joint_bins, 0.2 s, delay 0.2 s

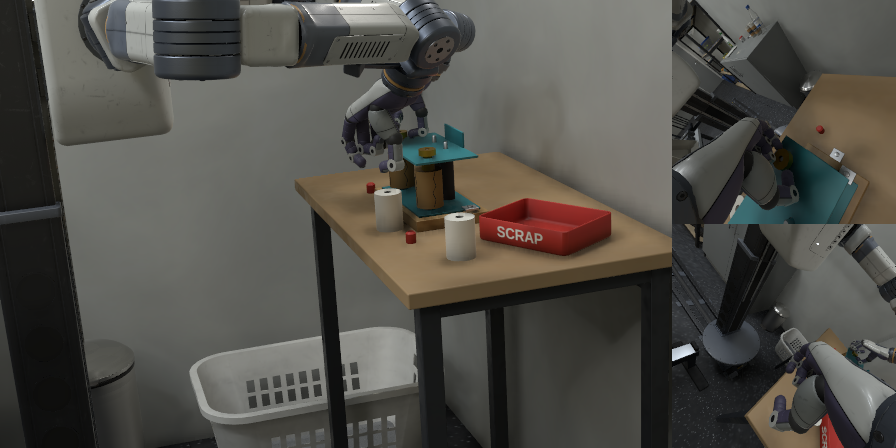R joints 111 83 -117 108 -52 84 87, 372 -359 178, 0 0 -100, -40 92 0, 21, tips 16 21 107, 17 72 107, 6 44 74, -10 40 66, -21 39 59. L joints 90 9 -108 58 113 -109 -157, 544 102 114, 0 0 -100, 90 -44 0, 19, tips 17 -23 106, 17 -71 107, 6 -43 74, -10 -40 66, -21 -39 59. Torso joints 695. Base. Camera -4 -1795 540, 21 94 -28, 97 -24 -8

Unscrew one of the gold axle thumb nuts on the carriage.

128 128 128 128 128 128 128 58 128 128 128 128 128 128 128 128 128 128 128 128 128 128 128 128 128 129 127 129 128 131 31 129 125 128 129 132 128 128 128 128 128 128 128 128 128 128 128 128 128 128
